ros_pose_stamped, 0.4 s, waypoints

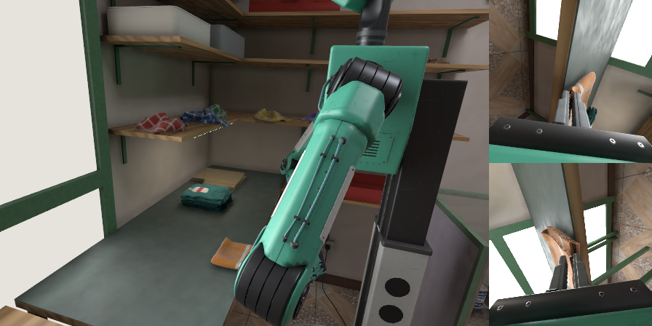R 301 36 827, 87 17 -46, -46 -1 -89, 11. L 307 143 824, 87 -14 -47, 47 2 88, 6. Base. Camera 125 858 1387, 28 -92 -28, -95 -31 5
right_pose: {position: {x: 0.3013, y: 0.0357, z: 0.8272}, orientation: {x: -0.639, y: 0.567, z: -0.314, w: 0.414}}
right_gripper: {position: 0.0108}
left_pose: {position: {x: 0.3066, y: 0.1435, z: 0.8237}, orientation: {x: 0.623, y: 0.588, z: 0.317, w: 0.408}}
left_gripper: {position: 0.0060}
base: {forward: 0.0000, left: 0.0000, turn_left: 0.000}

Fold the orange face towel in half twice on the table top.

right_pose: {position: {x: 0.3010, y: 0.0352, z: 0.8259}, orientation: {x: -0.640, y: 0.566, z: -0.314, w: 0.413}}
right_gripper: {position: 0.0034}
left_pose: {position: {x: 0.3064, y: 0.1434, z: 0.8237}, orientation: {x: 0.622, y: 0.588, z: 0.317, w: 0.408}}
left_gripper: {position: 0.0053}
